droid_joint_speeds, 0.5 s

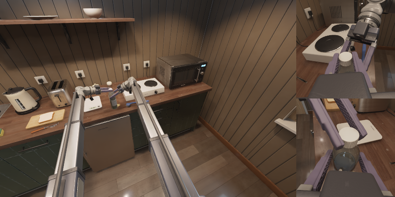R joints 6 231 237 55 -80 -83, 977 -73 1062, 26 78 -57, 95 -32 0, 58. L joints -1 228 237 71 -74 -85, 977 -70 1124, 26 -91 -31, -96 -27 -1, 28. Torso joints 710. Camera 42 -34 1675, 74 -31 -60, -39 -92 0

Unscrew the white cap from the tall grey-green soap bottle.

[0.00, 0.000, 0.000, 0.00, 0.00, 0.00, 0.33, -0.16, -0.094, -0.094, -0.33, 1.10, 0.59, 1.00, 0.000]
